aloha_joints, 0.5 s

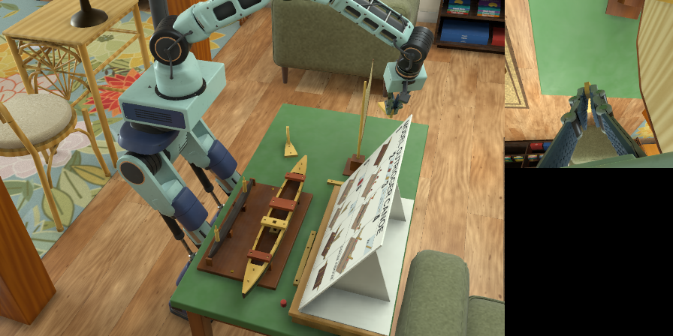R joints -13 57 -10 64 33 70 59, 616 190 144, -16 36 -92, -91 -41 0, 7. Torso joints 336. Base. Camera 720 -1133 1001, -30 71 -64, 94 35 -6
[-0.232, 0.995, -0.179, 1.119, 0.579, 1.228, 1.021, 0.05, 0.336, 0.000, 0.000, 0.000]

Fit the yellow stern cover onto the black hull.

[-0.363, 0.958, -0.091, 0.957, 0.327, 1.570, 0.626, 0.00, 0.336, 0.000, 0.000, 0.000]
